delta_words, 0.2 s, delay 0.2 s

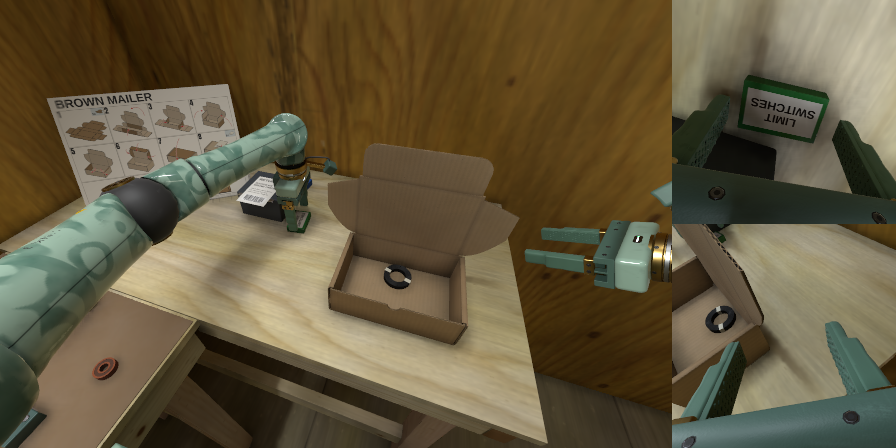R 347 330 309, -59 50 64, 74 0 68, 66. L -95 441 522, 1 100 3, -19 3 -98, 85. Base. Head 16 42. Camera 479, 0 68 74, 100 0 0

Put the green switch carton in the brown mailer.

R right 0 L down 23 away 2 tipaway 0 close 5 B500500500
